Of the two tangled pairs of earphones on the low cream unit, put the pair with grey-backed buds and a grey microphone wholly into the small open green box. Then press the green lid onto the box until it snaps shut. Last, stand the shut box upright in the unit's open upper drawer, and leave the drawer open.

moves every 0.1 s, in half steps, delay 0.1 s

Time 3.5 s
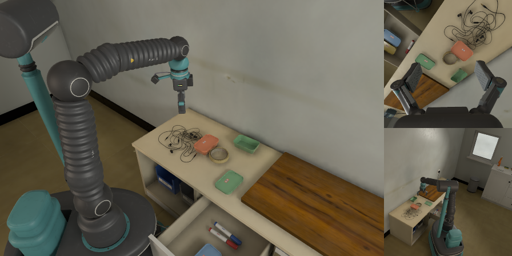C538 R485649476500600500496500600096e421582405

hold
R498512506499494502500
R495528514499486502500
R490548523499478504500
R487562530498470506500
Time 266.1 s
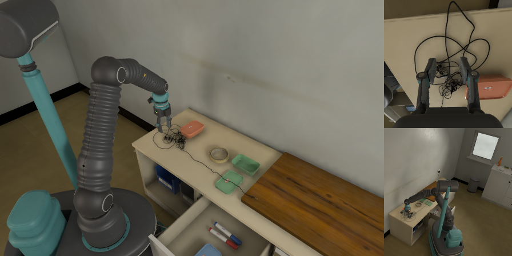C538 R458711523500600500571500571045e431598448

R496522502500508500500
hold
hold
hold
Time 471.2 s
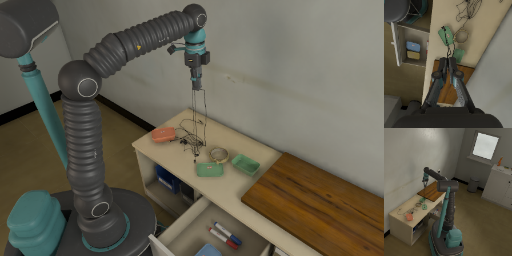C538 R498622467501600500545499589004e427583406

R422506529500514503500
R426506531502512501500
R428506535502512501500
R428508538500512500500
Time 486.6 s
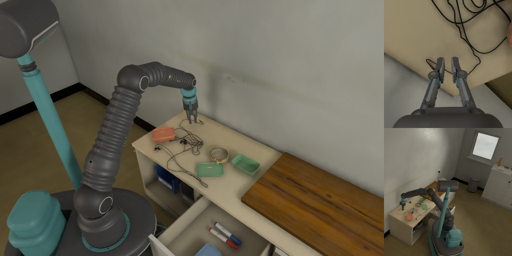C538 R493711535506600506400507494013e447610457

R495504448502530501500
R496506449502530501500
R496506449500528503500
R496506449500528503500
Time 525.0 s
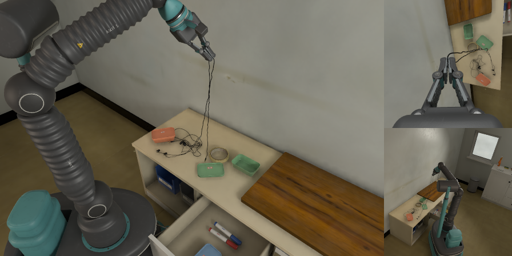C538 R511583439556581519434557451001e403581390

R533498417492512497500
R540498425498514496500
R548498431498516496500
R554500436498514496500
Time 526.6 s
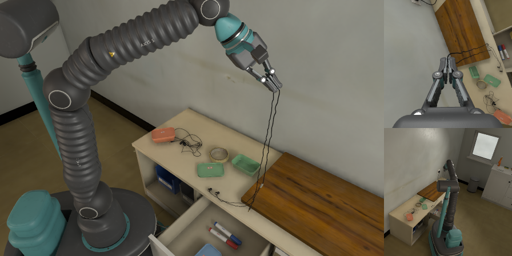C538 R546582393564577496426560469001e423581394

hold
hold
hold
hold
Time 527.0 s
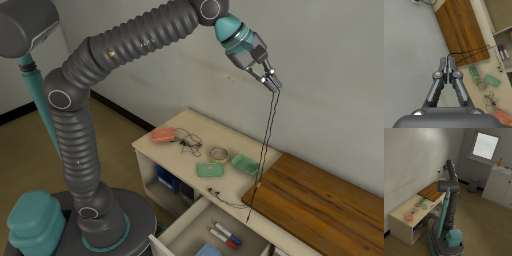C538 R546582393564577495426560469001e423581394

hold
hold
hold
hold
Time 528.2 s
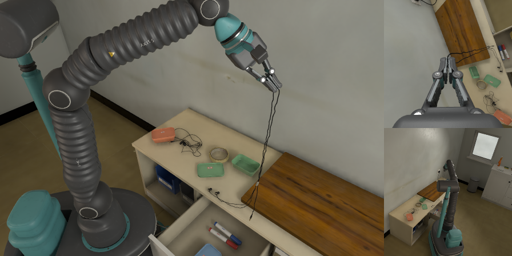C538 R546582393564577495426560469001e423581394

hold
hold
hold
hold
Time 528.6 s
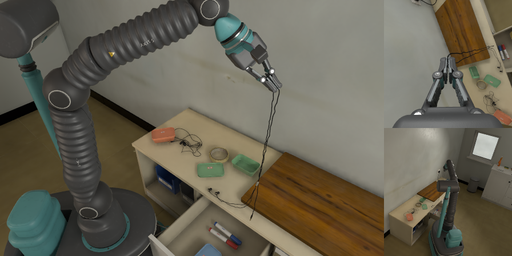C538 R546582393564577495426560469001e423581394

hold
hold
hold
hold
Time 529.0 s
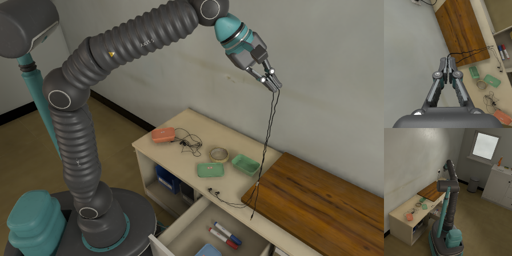C538 R546582393564577495426560469001e423581394

hold
R522490491502502491500
R545478484502506484500
R559474479503508480500
R555472484503508480500
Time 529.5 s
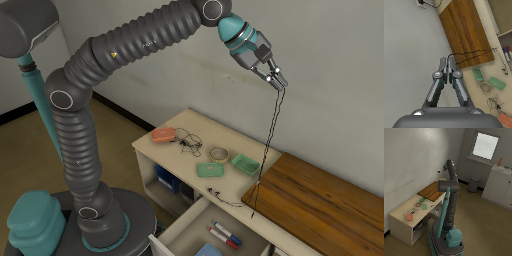C538 R551580391568573495429564471001e425582394

R534476506507506485500
R509482535509502492500
R487488553509498495500
R475494562508496499500
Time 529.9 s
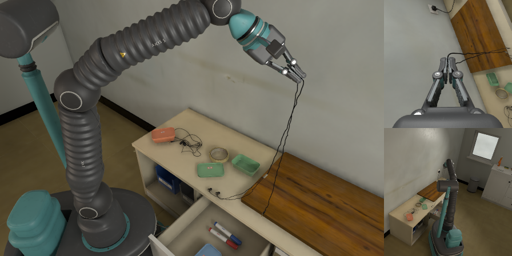C538 R558575392575566495435572476001e429582394

R468494564509496502500
R470498565510496503500
R471498564510494503500
R471498561509494502500
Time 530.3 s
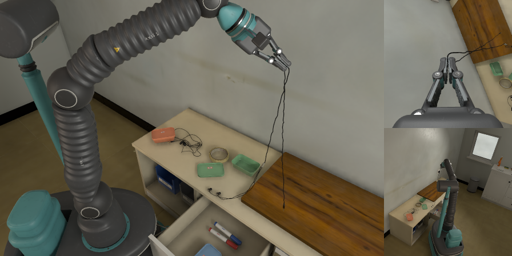C538 R553575406575566501435574480001e424582396

R476508547508496503500
R484520531505498504500
R491530515504498505500
R497534508
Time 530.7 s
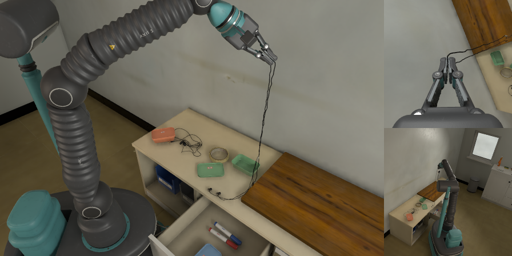C538 R548576416574567507435573482001e421581396

R509536505499500504500
R524538505499500504500
R548542507501500506500
R566544506501500506500
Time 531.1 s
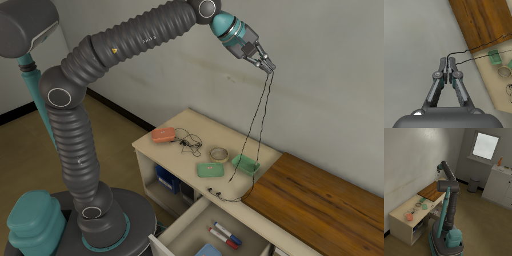C538 R549584417571570507432571481001e421581396

R577548508500500507500
R580548508
R580550508499500504500
R578550507499500504500
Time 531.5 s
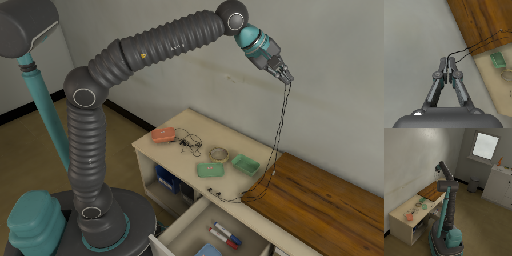C538 R565594419568573507429568482001e436584398

R577552508
R575554510501500498500
R573554510501500496500
R573556510501500496500
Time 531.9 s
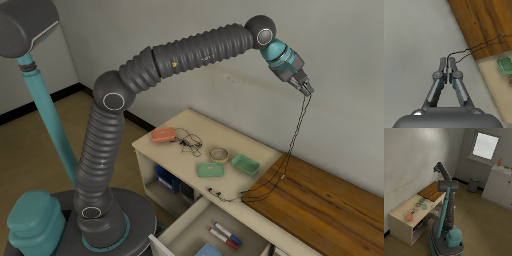C538 R581605421567574507428567481001e451589401

R573556510501500496500
R573558510501500496500
R573556510
R570556511501500496500
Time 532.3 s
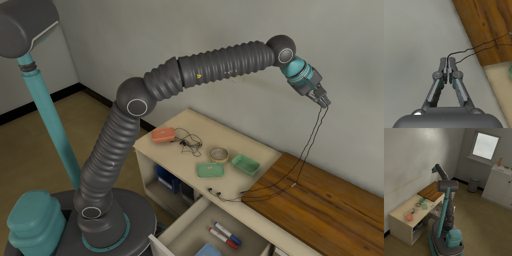C538 R596617423568573507429568482001e464595403

R560548508
R545534507
R525518504500500497500
R509508502
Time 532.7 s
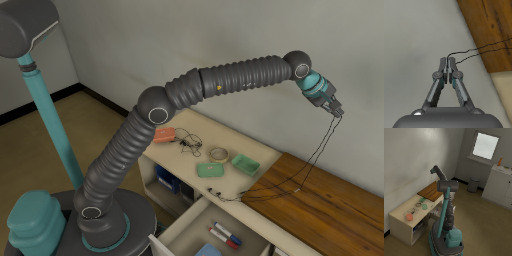C538 R609627425570571508430570482001e475603405

hold
hold
hold
hold
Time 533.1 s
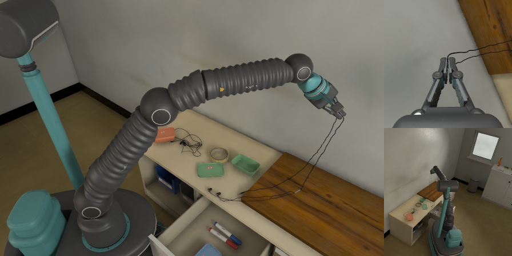C538 R610628425570571507431570482001e476603405

hold
hold
hold
R495518486502504507500
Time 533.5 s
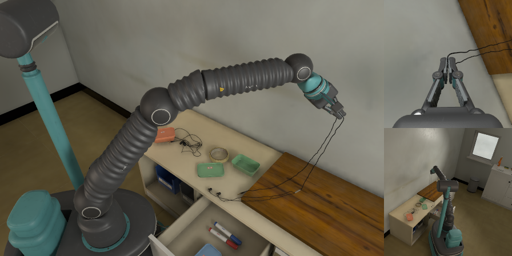C538 R610628425570571507431570482001e476603405

R489538471503510515500
R484558458506514522500
R480566454506516528500
R469568458507520530500
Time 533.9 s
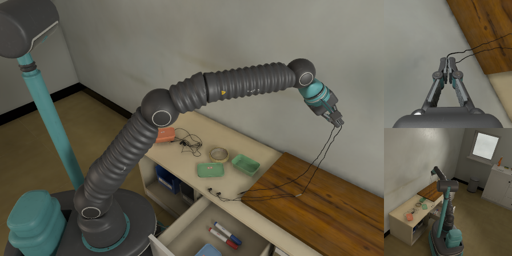C538 R608634420564577505424564488001e477604403

R458562470507520530500
R443552482507520530500
R435548490507520530500
R429542501507520530500
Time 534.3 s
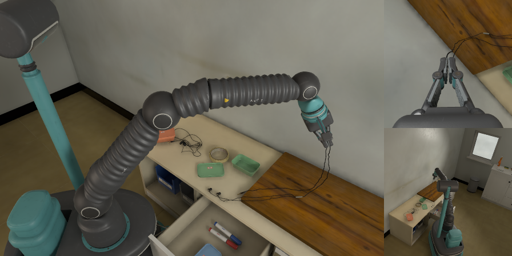C538 R600648413546589502411546503001e477604401

R428544502507520530500
R427546507505520529500
R426548511505518529500
R423556519503516525500
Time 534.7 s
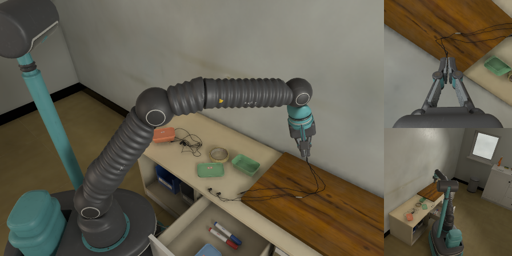C538 R585657414527596501405527518001e473601401

R421562525501514518500
R418566531501512516500
R421566530501512516500
R423566532501512516500
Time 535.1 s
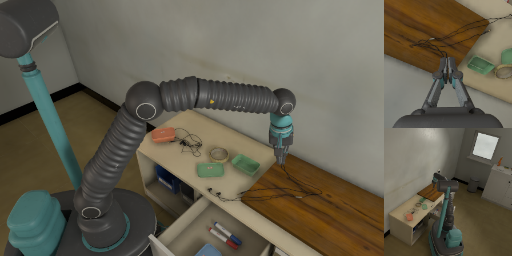C538 R568670419513599500405512529001e466597403

R423568532501512516500
R428566531500512513500
R434568530500510510500
R442568529500508507500
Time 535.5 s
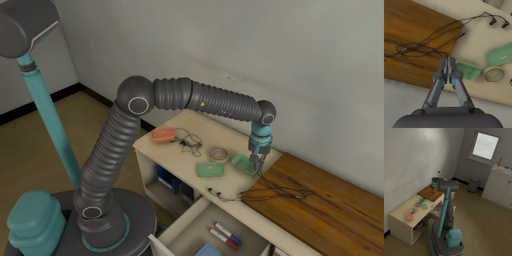C538 R552685425503600500407503537001e462594405

R448566528500506503500
R451566528502506501500
R451568528502506501500
R452570526500506500500
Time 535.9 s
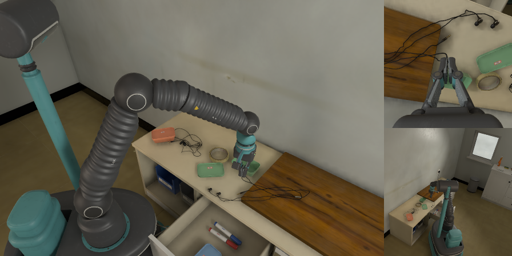C538 R540699431500600500409500542001e460593408

R455568526500506500500
R461556521
R469544517502504501500
R483524509
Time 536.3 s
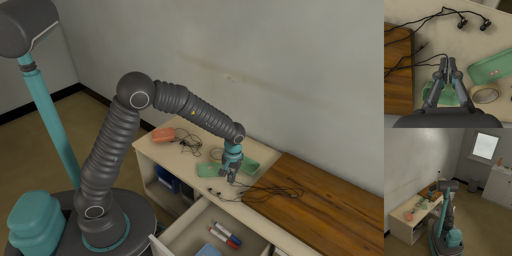C538 R531713437500600500411500545001e460594411

hold
hold
hold
hold
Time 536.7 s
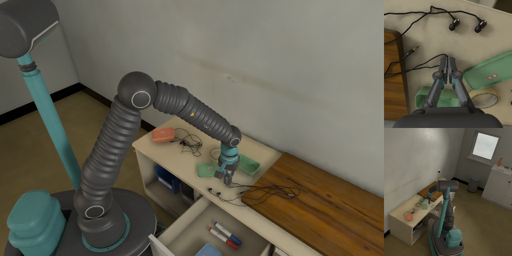C538 R529716438500600500411500547001e461595412

hold
hold
hold
hold
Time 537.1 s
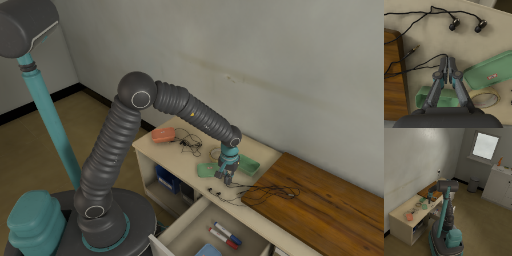C538 R529716438500600500411500547001e461595412

hold
hold
hold
hold
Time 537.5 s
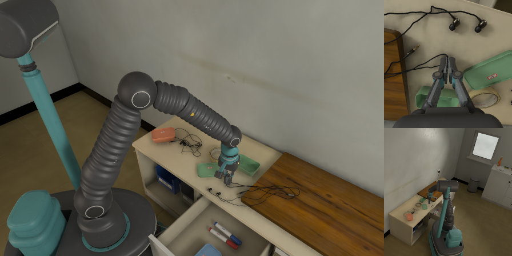C538 R529716438500600500411500547001e461595412

hold
R500506500
R500512500500500500511
R500510500
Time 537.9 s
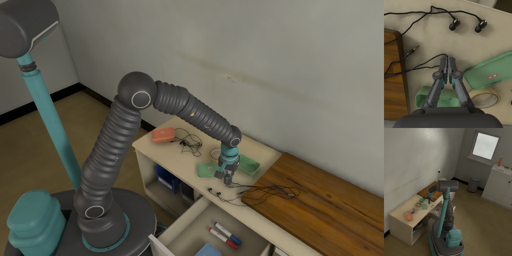C538 R529716438500600500411500547001e461595412

hold
R500500500
R500498500
R500484500
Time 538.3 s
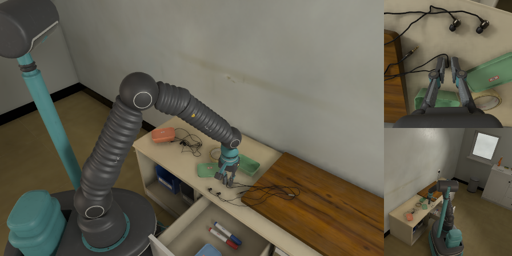C538 R529718438500600500411499547012e462595413

R500468500
R500462500
R501468498500496500540
R513472490500476500540
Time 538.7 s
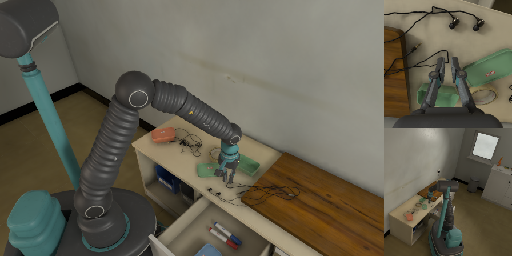C538 R529713438500600500411500547012e459594412

R529474482500454500540
R538476476500438500540
R542480472500428500540
R551482466500418500540
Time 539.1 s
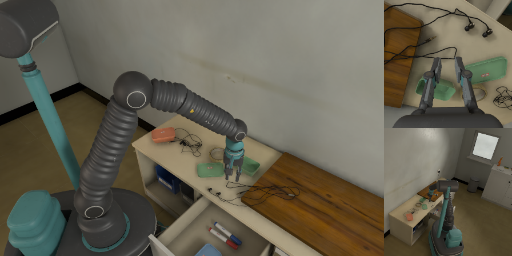C538 R534707435500600500402500519035e459593410

R559484462498410499528
R564490459498406499500
R564498459500406500500
R558506461500412500500
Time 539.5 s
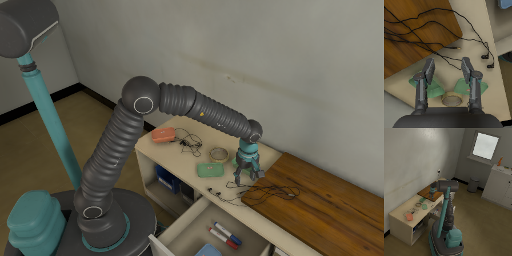C538 R546704427500600500409500458052e465597407

R550510468501420498500
R545512471501432498500
R538514476500444500500
R524508485498466499500
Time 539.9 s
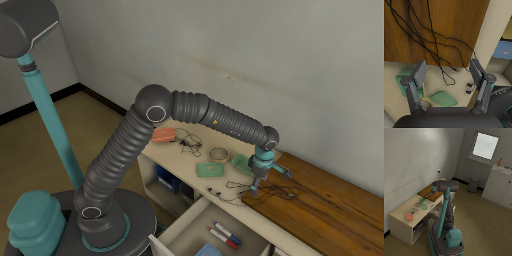C538 R557705420499600501448500415080e473602405

hold
hold
R497500500500500500500
hold
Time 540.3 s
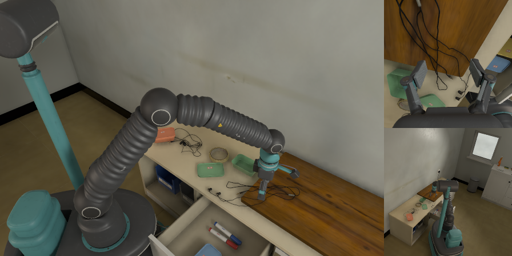C538 R560707418500600500461500408080e476603404

R500500500
R502500501500498500492
R505504504500492500500
R510508507500486500500
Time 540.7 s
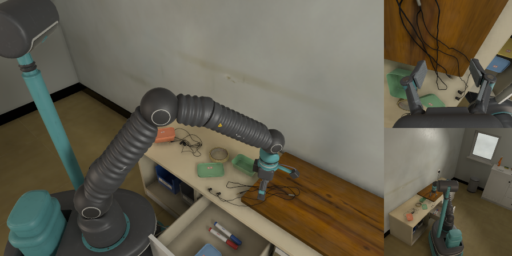C538 R560707418500600500462500407080e476603404

R516514512500478500500
R520516513501470498500
R522516514501468498500
R519516515500470500500
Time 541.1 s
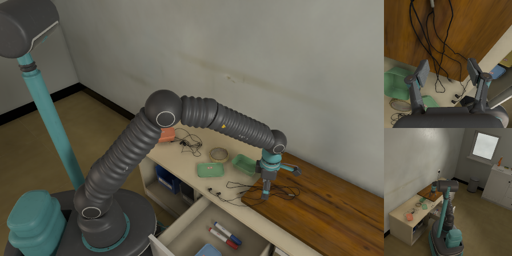C538 R563709420500600500477500403072e479606406

R514514511500476500500
R511514506500484500500
R506520502500492500500
R503524502
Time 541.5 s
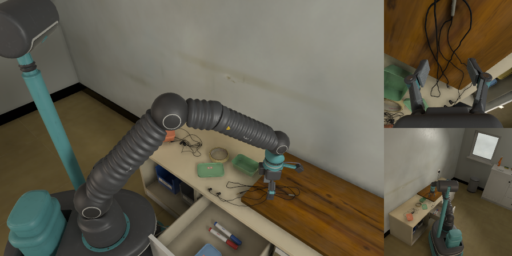C538 R566712422500600500494500400072e482609407

R500518500
hold
hold
R500500500500500500486
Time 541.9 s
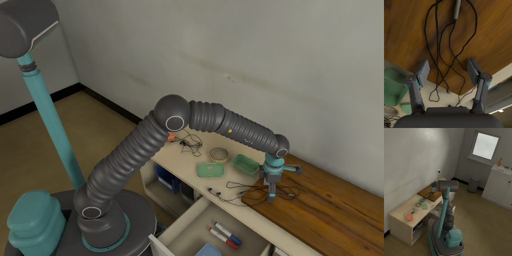C538 R567716423500600500495500400072e484611407

hold
R500498500
hold
hold
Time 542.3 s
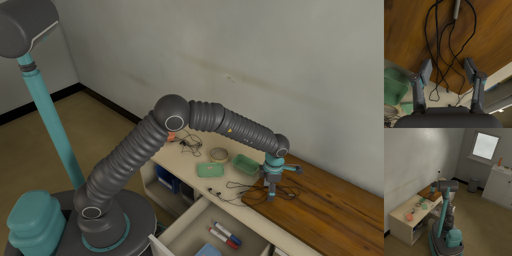C538 R567715422500600500495500400058e483611407

hold
R500504500500500500490
R500502500500500500490
R499502502500500500471
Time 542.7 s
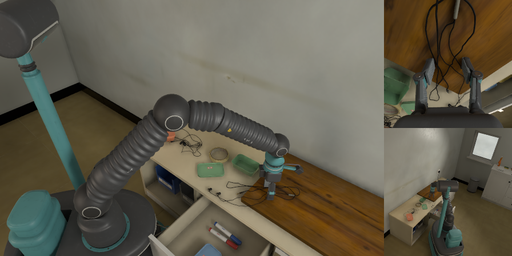C538 R567715422500600500495500400049e483610407

hold
R500502500500500500490
R500502500500500500460
R500504500500500500465
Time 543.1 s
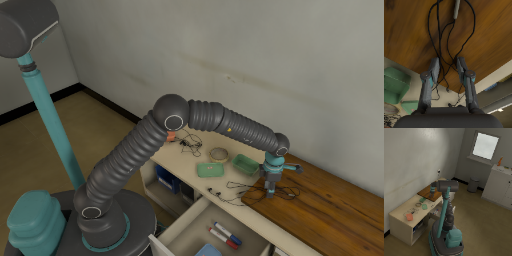C538 R567714423500600500495500400026e483610407

hold
hold
hold
hold
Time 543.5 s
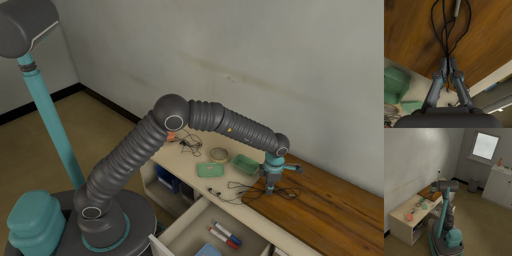C538 R567714423500600500496500400003e483610407

hold
hold
hold
hold
hold
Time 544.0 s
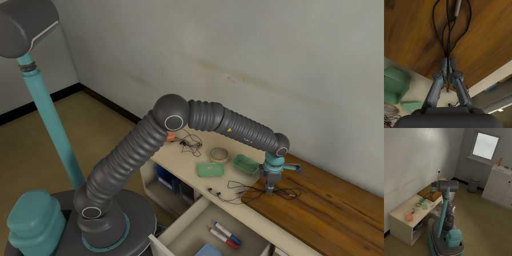C538 R567714423500600500496500400002e483610407

hold
hold
R492476504
R485448509
R480424513
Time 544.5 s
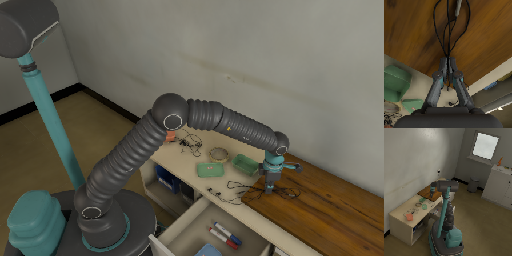C538 R566711423500600500495500400002e482609407

R477422513
R477418513
R477418513
R478414516
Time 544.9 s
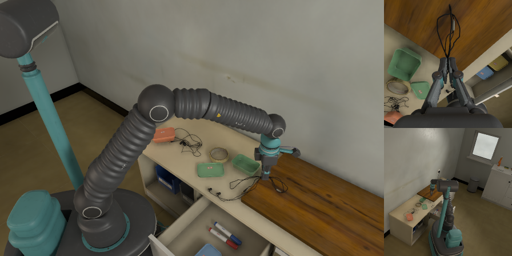C538 R561695426501600500495500400002e474602407

R478408519
R478404519
R477402520
R477402520
